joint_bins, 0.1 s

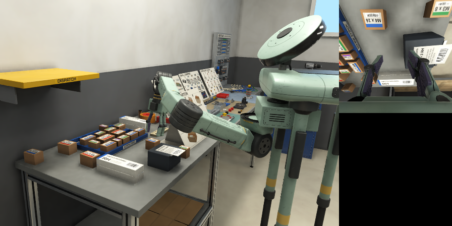R joints -43 111 72 107 74 106 47, 673 -76 135, 12 17 -98, -91 41 -4, 63. Torso joints 592. Base. Camera 381 1099 553, 18 -95 -26, -98 -19 4

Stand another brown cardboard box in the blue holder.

126 130 124 140 120 128 115 134 128 128 128 128
